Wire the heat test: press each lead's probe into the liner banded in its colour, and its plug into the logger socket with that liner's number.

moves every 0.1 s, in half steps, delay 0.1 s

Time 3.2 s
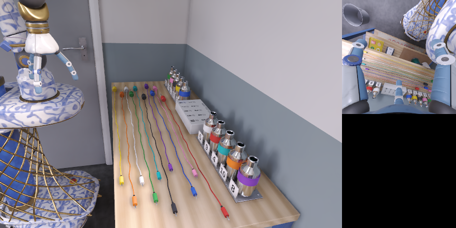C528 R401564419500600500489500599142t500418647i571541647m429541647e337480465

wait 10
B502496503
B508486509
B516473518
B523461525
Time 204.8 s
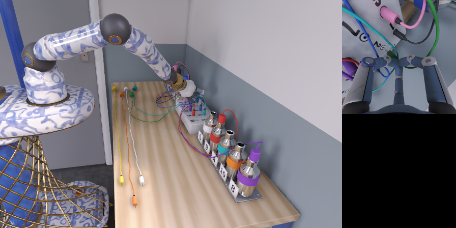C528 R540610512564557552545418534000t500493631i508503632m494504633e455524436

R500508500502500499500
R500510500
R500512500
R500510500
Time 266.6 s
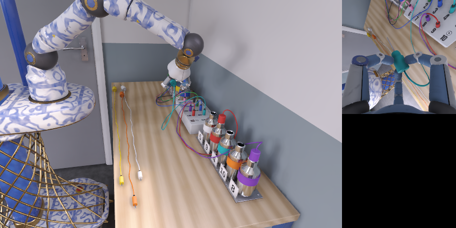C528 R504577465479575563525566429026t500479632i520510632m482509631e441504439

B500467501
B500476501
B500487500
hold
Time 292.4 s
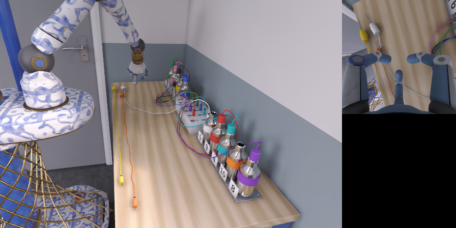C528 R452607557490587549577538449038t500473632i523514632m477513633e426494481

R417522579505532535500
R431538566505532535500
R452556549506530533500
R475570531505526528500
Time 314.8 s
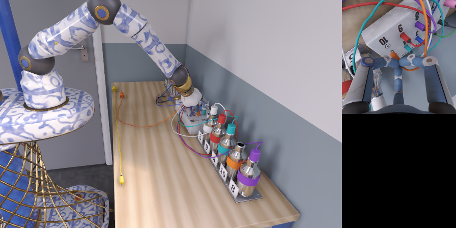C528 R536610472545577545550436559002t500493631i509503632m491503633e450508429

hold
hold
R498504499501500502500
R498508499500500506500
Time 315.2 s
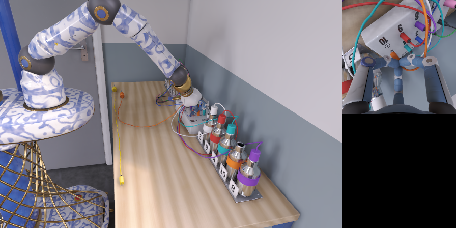C528 R536610472545577545550436558002t500493631i509503632m491503633e450508428

R500508500500500506500
R499508502500500506500
R500508500502500507500
R500508500500500506500
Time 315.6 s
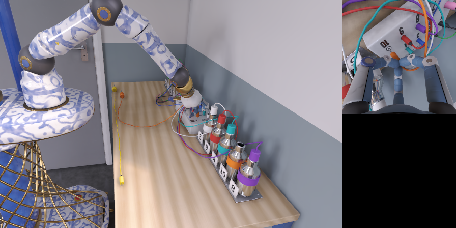C528 R536612472542579546553438558002t500493631i509503632m491503633e451509430

R500508500
R498508499
R498508499
R500510500
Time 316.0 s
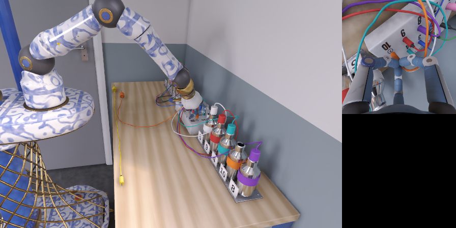C528 R536614473540579546554439558002t500493631i509503632m491503633e452510432

R500510500
R500512500
hold
R500506500
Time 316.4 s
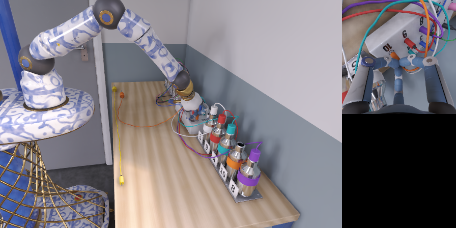C528 R536615473540579546554439558002t500493630i509504632m492504633e452511431

hold
hold
R500514500
R500522500
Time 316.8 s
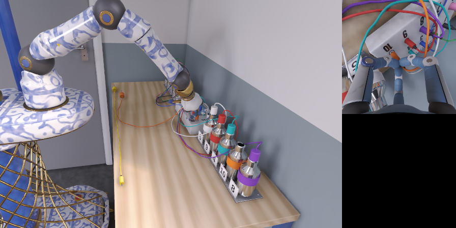C528 R536615472540579546554439558002t500493630i509504632m492504633e452511431

R499528502
R499530502
R499524502
R499520502
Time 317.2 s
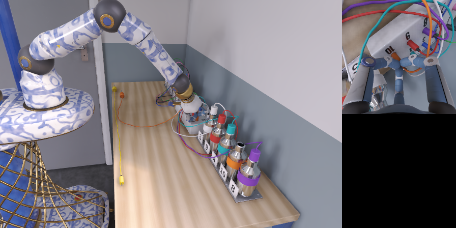C528 R536618472541579546554439558002t500495629i510506632m491506632e453513430

R499506502t500500501i492495496m507495496
R499494502t500499501i493495497m506495497
R499492502
Rt500501499i492496495m508496495
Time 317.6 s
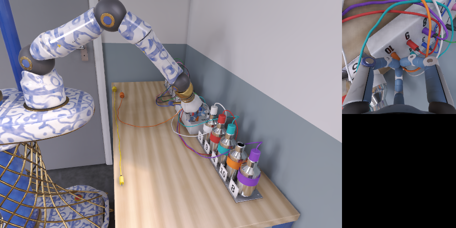C528 R536617472540580546554439558002t500493630i509504633m491504632e453512430

Rt500503499
Rm509496494
Rt500503499
R500496500t500500499i495498496m505498496
Rt500495501i501502498m499502498
Rt500491502i504504500m495504500
R498494499t500496502i502503500m498503500
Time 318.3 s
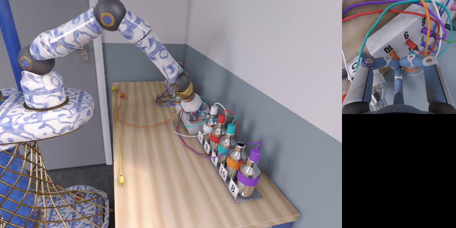C528 R536617473540579546554439558002t500492631i509504632m491504632e453512431

R494480492t500493501i506504501m494505501
R487462488t500498500i503502500m497502500
R476450489501502502500t500492500i507504500m493504500
R463448498502506507500t500489500i510506500m490505500
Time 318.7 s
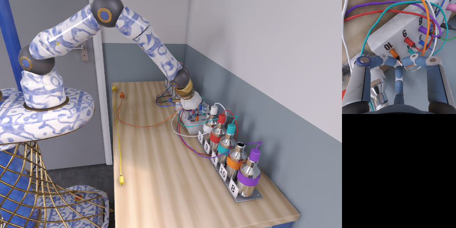C528 R535612471540579546554439558016t500484633i513508632m487508632e450508430

R447464521504518518500t500487501i511507500m489506500
R432482546505530528500
R423492562508536533500t500495500
R418498567507536535500
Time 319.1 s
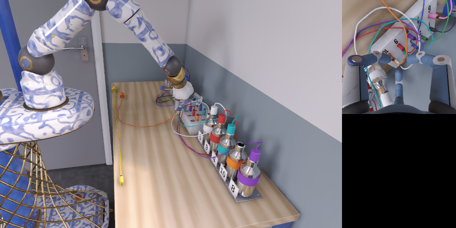C528 R523604475536583543568445548039t500472633i524514632m476514632e443497437

R415498568507536535500m499501500
R415498570507536535500
R414500568507536535500
R414502568507538535500
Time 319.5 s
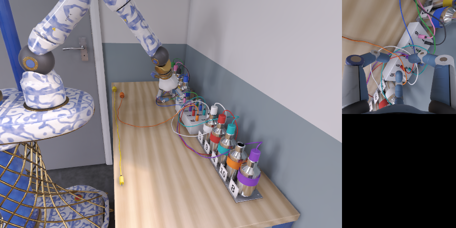C528 R505604491526588540590463522044t500470633i525515632m474515632e435490451

R415502568507538535500
R417502569507536535500
R415504568507536535500
R416504567507538535500
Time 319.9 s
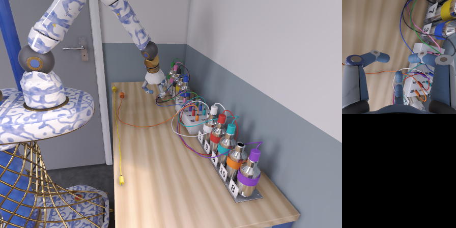C528 R485604506514591539599488493044t500470633i525515632m474515632e427486462

R416506567509538536500
R416508567509536536500e481500534
R416508567507536535500
R416510567507538535500
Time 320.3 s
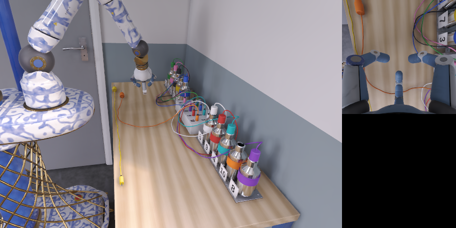C528 R466606521501590543592515465044t500470633i525515632m474515632e422485470

R416510567510538534500
R416510565510536534500
R416512565508536533500
R421516564507536535500
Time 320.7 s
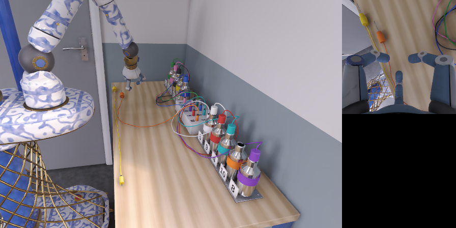C528 R447608536492586550571540443044t500470633i525515632m474515632e419486475

R436532553510536534500
R454550541508536533500
R474564528507532529500
R489568520508526523500
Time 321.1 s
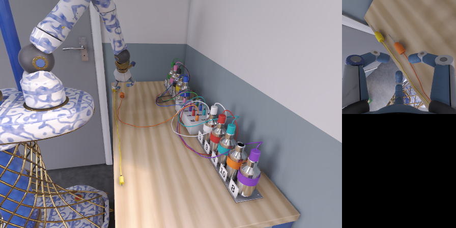C528 R432615549485581557540558429044t500470633i525515632m474515632e424492481

R497554510506520516500
R501534504503514511500
R499516502
hold
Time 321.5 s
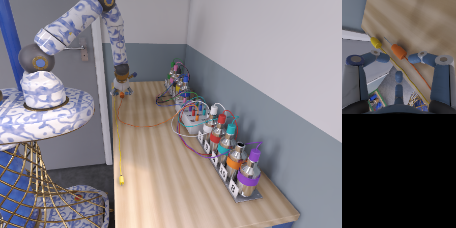C528 R431627552483576563520565427044t500470633i525515632m474515632e432503487

hold
hold
R499506510
R498514522
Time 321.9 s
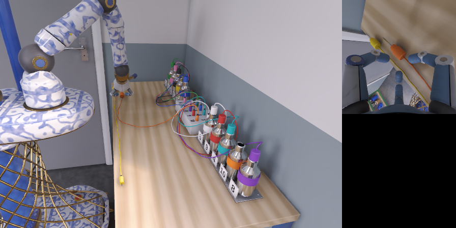C528 R431627552484576563519565427044t500470633i525515632m474515632e432503487

R496518524
R495518519
R496518515
R496520514
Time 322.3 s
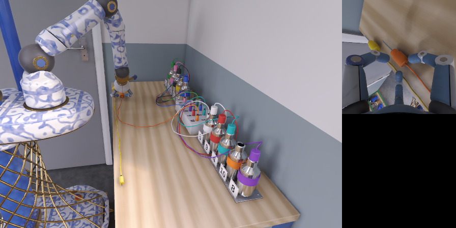C528 R430631557483576563519565427044t500470633i525515632m474515632e433507491

R496518514
R497514512
R498508506
hold
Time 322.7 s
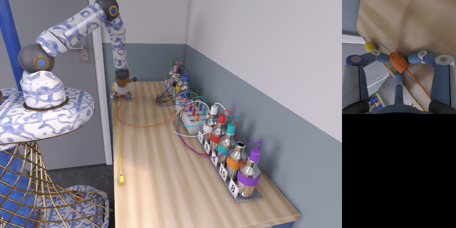C528 R429635560483576563519565427044t500470633i525515632m474514632e433511494

Ri501500501
Rt500501500i498499501m502500501
Rt500503500i496498501m504499501
Rt500506500i496498500
R501504502t500506500i495498500m504498500
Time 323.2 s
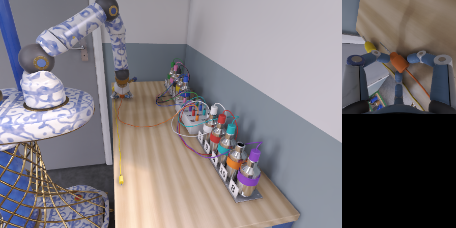C528 R429635560483576563519565426040t500471633i524513633m476513633e433511494

Ri495497500m505498500
Rt500503500
R500502500t500498500i495498500m505499500
Rt500500499i498499499m502500499
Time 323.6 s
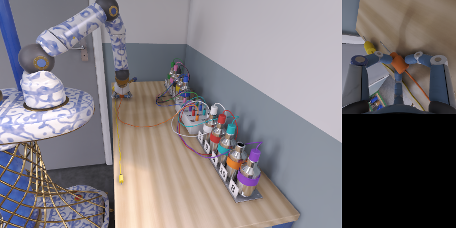C528 R429635560483576563519565427031t500476633i520511633m479510633e433511494

Rt500503498i494497497m506499498
Rt500506497i492496495m508498496
Rm509497496
R502502501t500505498i492496495
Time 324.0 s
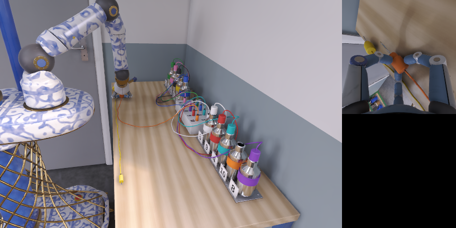C528 R429635560483576563519565427028t500477632i518510633m480509632e433511494

hold
hold
Rt500505498
hold
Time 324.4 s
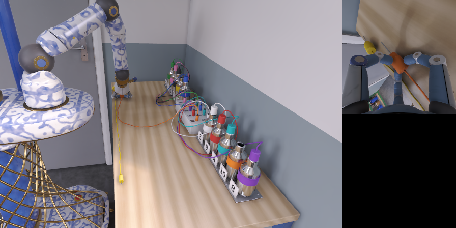C528 R429635560483576563519565427027t500477632i518509632m480509632e433511494

hold
R500504500
hold
hold
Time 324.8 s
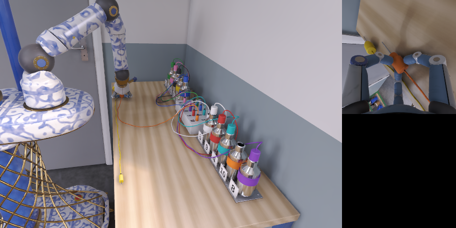C528 R429635560483576563519565427027t500478631i518509632m480509632e433511494

R500492500t500506498i490496494m510497495
R501480498i489495494m511496495
R502462494
R505446489t500506497
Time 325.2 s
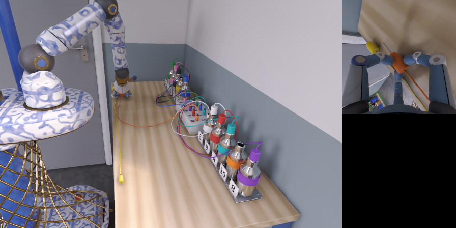C528 R429632559484576563519565427026t500479631i518509632m481509632e432510493

R510434480
R517426469498498499500e480440449
R535430447494490492500e475440446
R553440427490482485500e471444447
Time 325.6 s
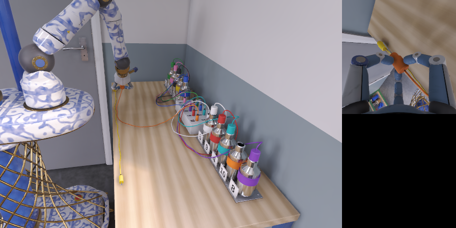C528 R432617554484577562521564426026t500479632i518509632m481509632e429498484

R566446414488480482500e465450453
R572450408487480480500
R573452406485478479500
R573454404484478481500
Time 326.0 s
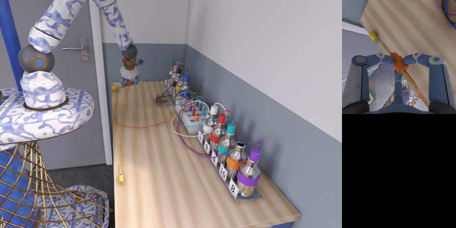C528 R447606534487584553541553426026t500479632i518509632m481509632e422487473

R575452404484478481500
R573452404483478479500
R573452404483478479500
R573454404485478479500
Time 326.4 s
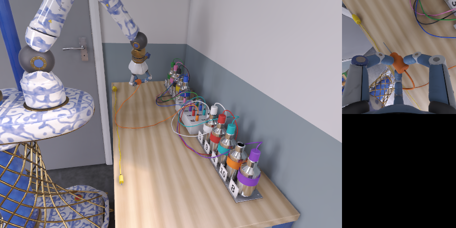C528 R463595513493591541560537429025t500479632i518509632m481509632e416481465

R575458404485480479500
R576460402485480479500
R576462402485478479500
R576464402485478479500
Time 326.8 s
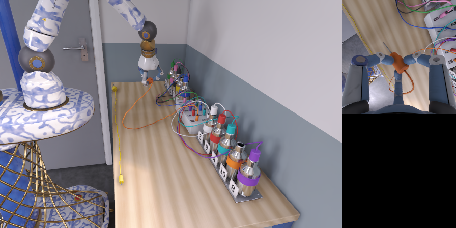C528 R479586491502595531575520436025t500479632i518509632m481509632e414478459

R576468400485478479500
R574472400485480479500
R577476398485480479500
R576478400485478479500
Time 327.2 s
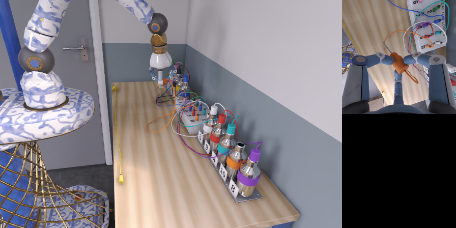C528 R496579469512597522586501448025t500479632i518509632m481509632e417479454

R576480400485480477500
R574484400485480477500
R577486398485480479500
R577490398485480479500
